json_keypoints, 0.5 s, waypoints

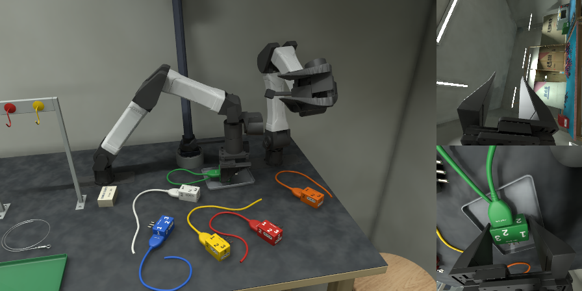R 131 96 21, 0 6 -100, -99 15 0, 75. L 383 190 412, 60 -67 45, 56 -5 -83, 50. Camera 1129 -90 704, -86 15 -49, 18 98 -1
{"right": {"points": [130.5, 89.4, 140.6, 177.9, 88.8, 20.6, 84.2, 103.3, 20.9]}, "left": {"points": [311.7, 270.5, 358.7, 403.0, 188.7, 383.3, 363.8, 192.3, 441.1]}}

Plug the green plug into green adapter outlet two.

{"right": {"points": [130.4, 88.8, 174.3, 177.5, 86.9, 54.3, 83.9, 101.4, 54.7]}, "left": {"points": [311.7, 270.4, 358.7, 403.0, 188.6, 383.2, 363.9, 192.2, 441.0]}}
